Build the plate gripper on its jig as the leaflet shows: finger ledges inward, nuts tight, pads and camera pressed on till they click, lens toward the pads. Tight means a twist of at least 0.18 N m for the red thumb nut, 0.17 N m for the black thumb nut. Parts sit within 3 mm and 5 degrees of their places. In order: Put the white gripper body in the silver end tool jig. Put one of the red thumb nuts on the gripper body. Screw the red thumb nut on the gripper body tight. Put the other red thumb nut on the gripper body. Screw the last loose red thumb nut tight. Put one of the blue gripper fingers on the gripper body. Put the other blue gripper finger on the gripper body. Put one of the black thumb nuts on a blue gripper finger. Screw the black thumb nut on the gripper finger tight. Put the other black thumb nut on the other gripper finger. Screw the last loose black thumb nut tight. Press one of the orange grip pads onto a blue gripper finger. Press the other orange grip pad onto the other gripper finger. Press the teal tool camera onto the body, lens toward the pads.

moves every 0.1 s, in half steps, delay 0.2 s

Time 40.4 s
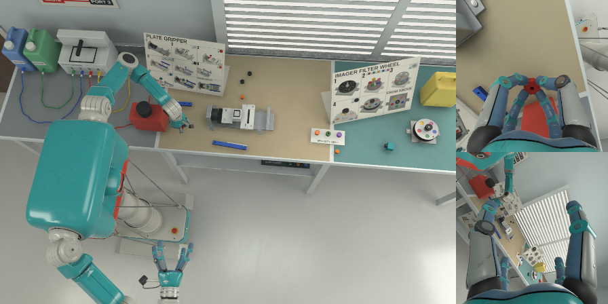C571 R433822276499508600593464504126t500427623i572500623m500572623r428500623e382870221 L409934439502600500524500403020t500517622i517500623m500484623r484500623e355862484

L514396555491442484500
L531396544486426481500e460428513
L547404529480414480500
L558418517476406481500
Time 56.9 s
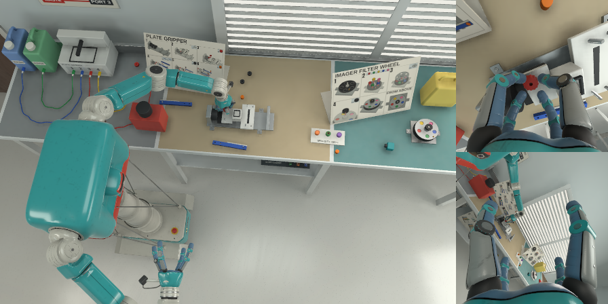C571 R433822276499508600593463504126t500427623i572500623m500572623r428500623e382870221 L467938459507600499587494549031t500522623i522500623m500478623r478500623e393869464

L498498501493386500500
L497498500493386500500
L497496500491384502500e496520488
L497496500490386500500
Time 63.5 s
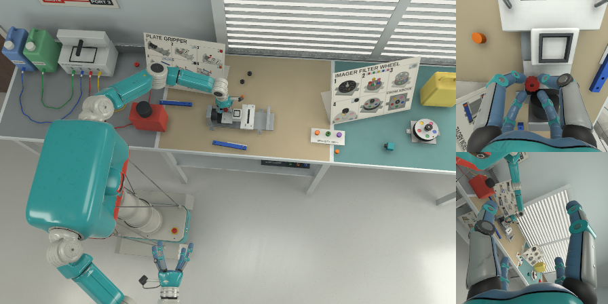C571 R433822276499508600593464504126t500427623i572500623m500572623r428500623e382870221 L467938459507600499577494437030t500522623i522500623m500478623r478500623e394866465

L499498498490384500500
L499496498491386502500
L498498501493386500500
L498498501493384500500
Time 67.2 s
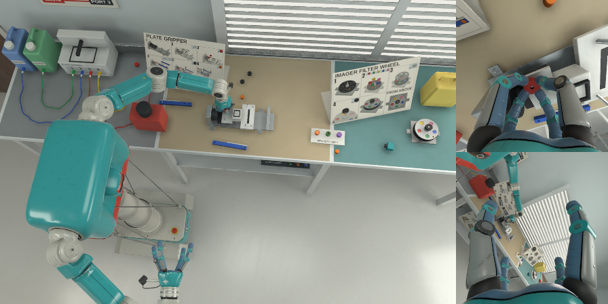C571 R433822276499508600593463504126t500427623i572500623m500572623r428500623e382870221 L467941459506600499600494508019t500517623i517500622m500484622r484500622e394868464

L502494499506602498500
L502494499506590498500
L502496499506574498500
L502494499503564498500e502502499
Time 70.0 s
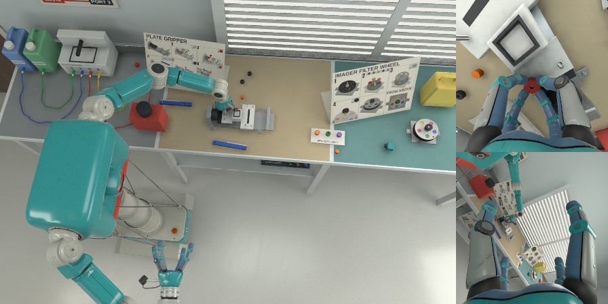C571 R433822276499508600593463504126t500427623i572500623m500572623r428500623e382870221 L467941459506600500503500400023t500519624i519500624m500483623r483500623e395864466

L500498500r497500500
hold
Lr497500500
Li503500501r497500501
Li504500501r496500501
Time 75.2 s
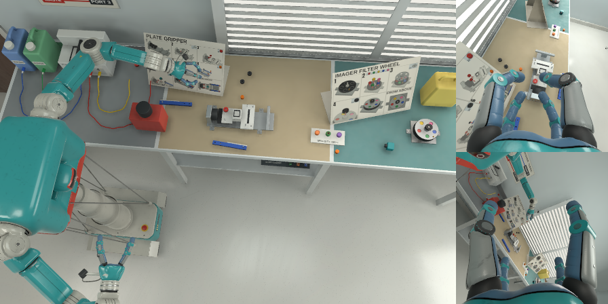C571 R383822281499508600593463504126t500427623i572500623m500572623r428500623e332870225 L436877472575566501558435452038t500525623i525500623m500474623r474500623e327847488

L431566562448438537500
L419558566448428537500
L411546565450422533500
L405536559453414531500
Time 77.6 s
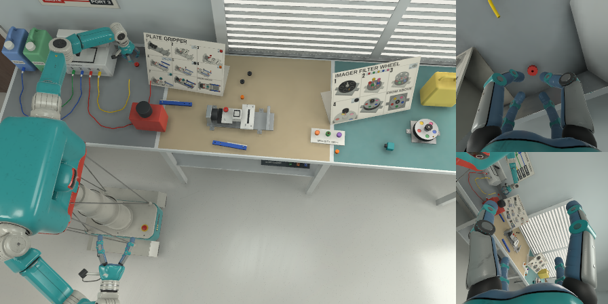C571 R383822281499508600593464504126t500427623i572500623m500572623r428500623e333870225 L339936537500600499401500483038t500526623i525500623m500474623r474500623e289855492

hold
L500498500501500502500
hold
hold
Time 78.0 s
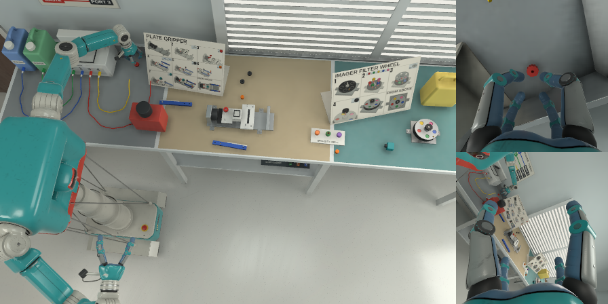C571 R383822281499508600593463504126t500427623i572500623m500572623r428500623e333870225 L340939538500600500401500483038t500526623i525500623m500474623r474500623e292858492

hold
L497510500
L494526499499500498500
L495538496
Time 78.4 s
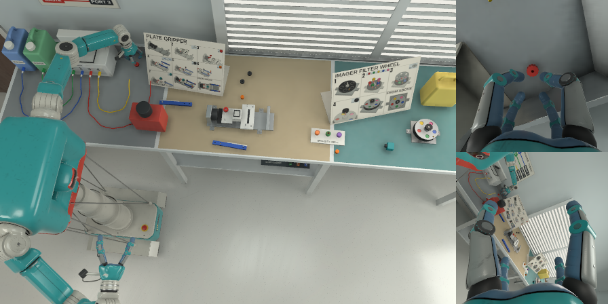C571 R383822281499508600593463504126t500427623i572500623m500572623r428500623e333870225 L340940538500600500401500483038t500526623i525500623m500474623r474500623e292858492

L496540498
L497536500
L498530501
L500524500
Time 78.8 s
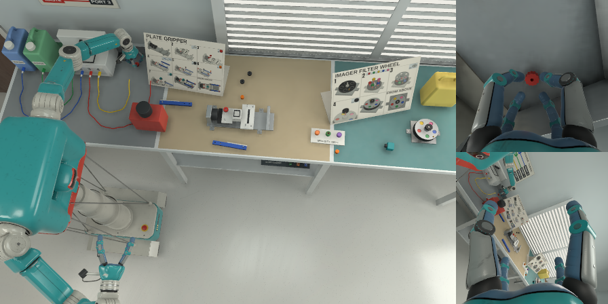C571 R383822281499508600593463504126t500427623i572500623m500572623r428500623e333870225 L339948538500600500401500483038t500526623i525500623m500474623r474500623e295864490

L499516498
L499508498
hold
hold
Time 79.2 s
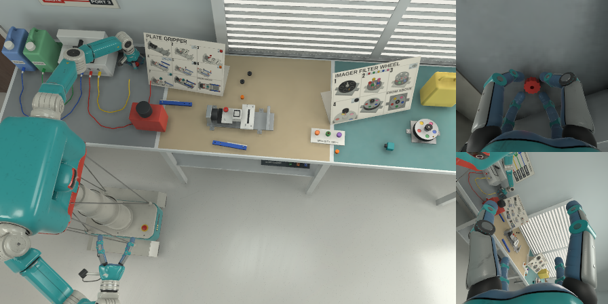C571 R383822281499508600593463504126t500427623i572500623m500572623r428500623e333870225 L339952538500600500401500483038t500526623i525500623m500474623r474500623e297866488

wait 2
Lt500495500i495500500m500506500r504500500
hold
Lt500495500i495500500m500506500r504500500
Lt500495500i495500500m500506500r505500500
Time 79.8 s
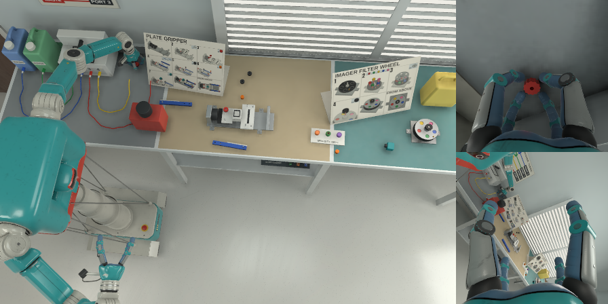C571 R383822281499508600593463504126t500427623i572500623m500572623r428500623e333870225 L339952538500600500401500483031t500522623i522500623m500478624r476500623e297867488

Lt500495500i495500500m500506500
Lt500497500i495500500m500506499r505500500
Lt500501500i500500499m500501499r505500500
Lt500498499i497500499m500505498r502500499
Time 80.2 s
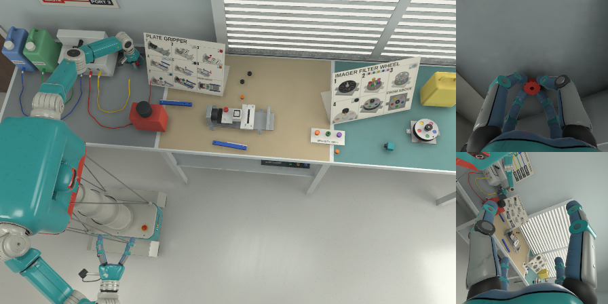C571 R383822281499508600593463504126t500427623i572500623m500572623r428500623e333870225 L339952538500600500401500483024t500519624i519500624m500482624r480500623e297866489

Lt500491496i488500494m500514494r510500495
Lt500485493i479500490m500522489r517500491
Li481500491m500519490
Li483500491
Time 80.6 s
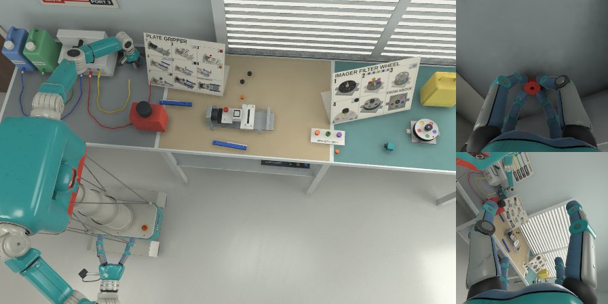C571 R383822281499508600593463504126t500427623i572500623m500572623r428500623e333870225 L339952538500600500401500483021t500518623i517500623m500483624r482500623e297867488

hold
Lr515500492
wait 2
L497480500
L495460496e473478508
L493440488500504497500
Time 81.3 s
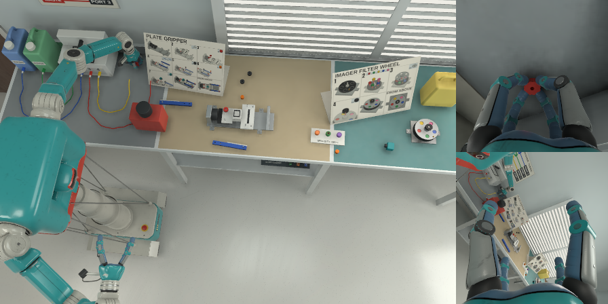C571 R383822281499508600593463504126t500427623i572500623m500572623r428500623e333870225 L339952538500600500401500483021t500517623i517500623m500483623r483500622e296866489

L495428476501512494500
L505418461502524489500
L521412444502536483500i482500491m500520490r516500492
L538416431506548478500t500485492i480501489m500522488r518501490e441448502
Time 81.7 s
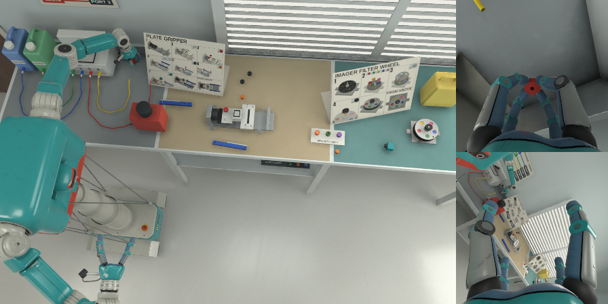C571 R383822281499508600593463504126t500427623i572500623m500572623r428500623e333870225 L338939534503600500401503490021t500517623i517500623m500483623r483500622e284854492

L553426425510556473500t500483491i477501487m500524486r521501488
L564436422514562469500i476501486m500525485
L570442420519564468500
L573446420522564469500i477501486r521501488
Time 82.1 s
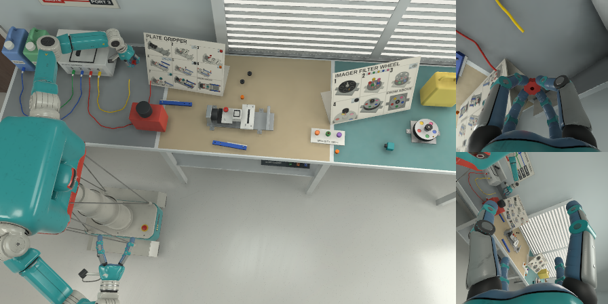C571 R383822281499508600593463504126t500427623i572500623m500572623r428500623e332870225 L348922519521598502406520527020t500517623i517500623m500484623r483500622e274845492

L575450421526564468500
L575454423532562469500
L577454422538562467500
L574454422540560467500
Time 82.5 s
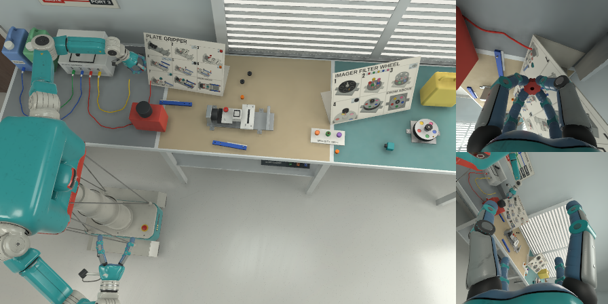C571 R383822281499508600593463504126t500427623i572500623m500572623r428500623e332870225 L365911502545589503436529571020t500517623i517500623m500484623r483500622e273845492

L575452421545558466500
L569456425547552469500
L564458432546546471500e535514503
L554464442539538475500e534516502
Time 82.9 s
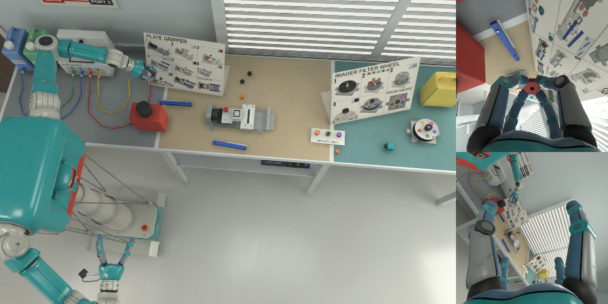C571 R383822281499508600593463504126t500427623i572500623m500572623r428500623e332870225 L383901485567574505480512597020t500517623i516500623m500484623r483500622e278848492

L541472454533528480500t500485492i480501489m501522488r518501490e527520500
L521484474519514488500t500488494i484501492m501518491r515501493e514514499
L504492492506504495500i483501492m501518491r515501493
Li483501492m501518491r515501493
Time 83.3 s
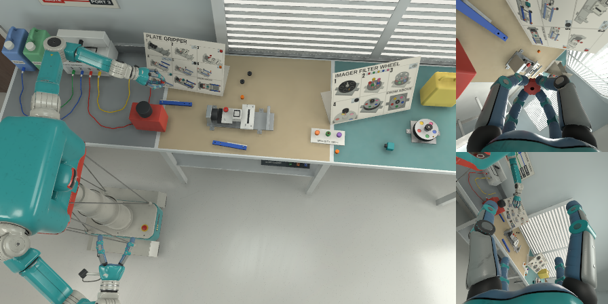C571 R383822281499508600593463504126t500427623i572500623m500572623r428500623e332870225 L394894474579561505506485599020t500517623i517500623m500484623r483500622e284851493

L498498501i483501491m501519490r515501492
hold
B505500500
B515500500
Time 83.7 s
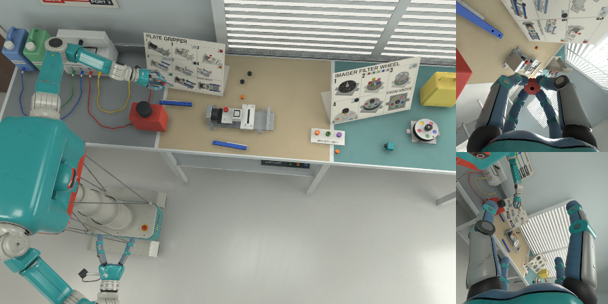C571 R383822281499508600593463504126t500427623i572500623m500572623r428500623e332870225 L394894473580560505506484598020t500517623i517500623m500483624r483500622e284851493

B525500500
B534500500
Li483501491m501518490r515501493 B543500500
B551500499
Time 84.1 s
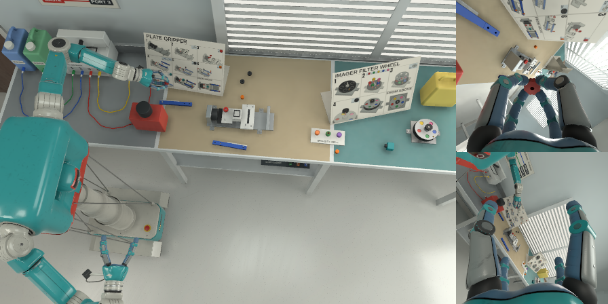C571 R391822280499508600593463504126t500427623i572500623m500572623r428500623e343870224 L402894473580560505506484599020t500517623i517500623m500483624r483500622e294851492

B558500499
Li483501491m501518491r515501493 B562500499
Li483501491m501518491r515501493 B566500499
Li483501491m501518491r515501493 B568500499
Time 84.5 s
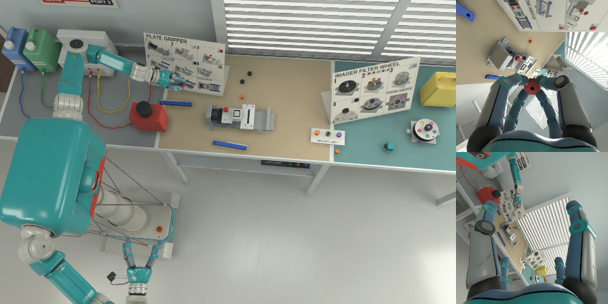C571 R414822278499508600593463504126t500427623i572500623m500572623r428500623e367870222 L425894471580560505506484599020t500517623i517500623m500483623r483500622e318851490

Li483501491m501518490r515501492 B568500498
Li483501491m501518490r515501492 B565500498
Li483501491m501518490r515501492 B563500499
Li483501491m501518491r515501493 B556500499
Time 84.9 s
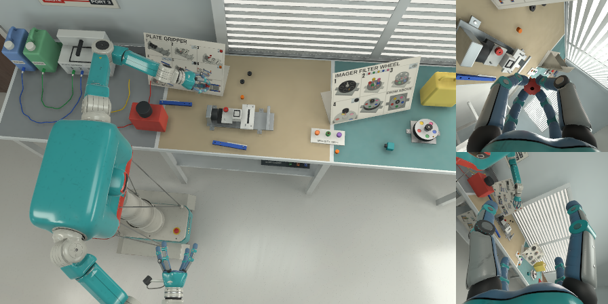C571 R443822275499508600593464503126t500427623i572500623m500572623r428500623e396870219 L454894468579561505506484599020t500517623i517500623m500483623r483500622e348851487

Li483501491m501518491r515501493 B549500499
Li483501491m501518491r515501493 B542499499
Li483501491m501518491r515501493 B533499500
Li483501491m501518491r515502493 B522499502
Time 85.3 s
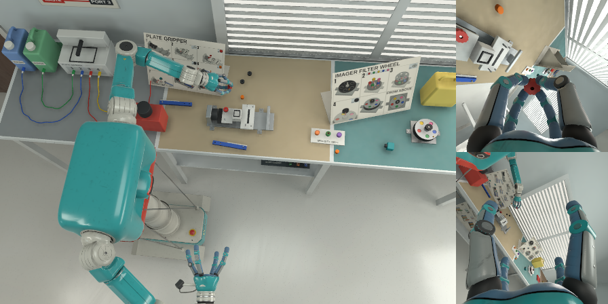C571 R467822273500508600593464503126t500427623i572500623m500572623r428500623e417870217 L478894465579561505507484598020t500517623i517500623m500483623r483500622e370851485

Li483502491m501518490r515502492 B511499503
Li483502491m501518490r515502492
Li483502491m501518491r515502493
Li483502491m501518491r515502493
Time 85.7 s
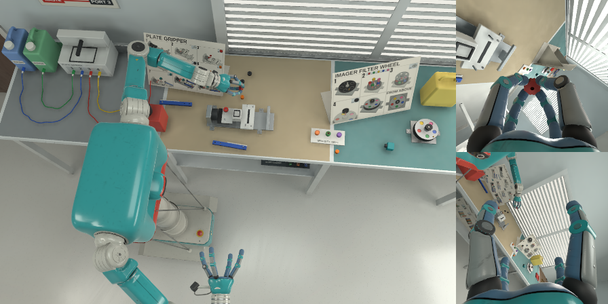C571 R474822272500508600593464503126t500427623i572500623m500572623r428500623e422870216 L487894464579561504507484598020t500517623i517500623m500483623r483500622e376851485

Li483502491m501518491r515502493
Li483502491m502518491r515502493
Li483502491m502518491r515502493
Li483502491m502518491r515502493
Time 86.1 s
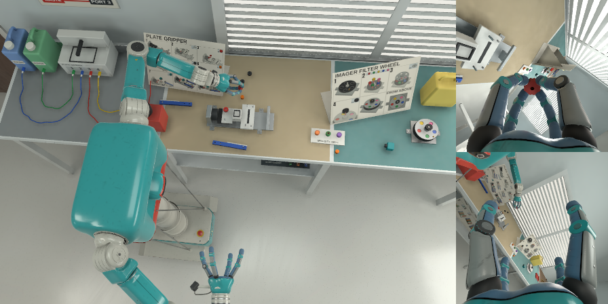C571 R475822272500508600593464503126t500427623i572500623m500572623r428500623e423870217 L486894464579561505507484599020t500517623i517500623m500483624r483500622e376851484

Li483502491m502518491r515502493
Li483502491m502518491r515502493
Li483502491m502518491r515502493
L494508495490492507500i483502491m502518490r515502492
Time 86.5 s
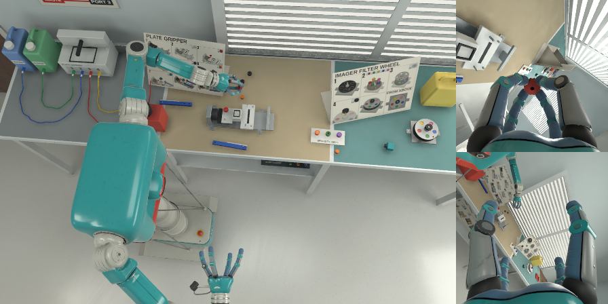C571 R474822272500508600593463503126t500427623i572500623m500572623r428500623e423870217 L486894464580560505506484599020t500517623i517500623m500483624r483500622e376851484

L486526485479482518500i483502491m502518490r515502492
L478544477467472530500i483502491m502518491r515502493e524510499
L470556470462462539500i483502491m502518491r515502493
L465568467465460547500t500487493i482502490m502519490r516502492
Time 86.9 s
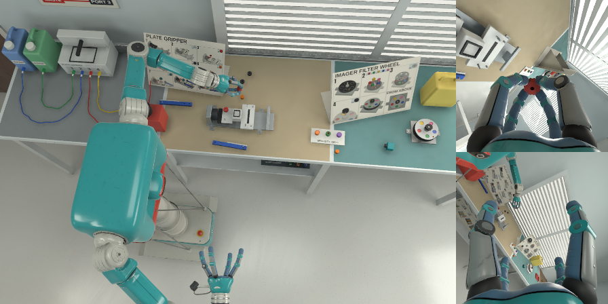C571 R474822272500508600593463503126t500427623i572500623m500572623r428500623e423870217 L484899462573568505498495600020t500517623i517500623m500483623r483500622e378853484

L461582462471462554500t500485492i479502488m502522488r518502490
L460586460478466557500t500483491i477502486m502524486r521502488
L460582460487472555500i476502486m502525486r522502488
L462574466490478550500i476502486m502525486r521502488
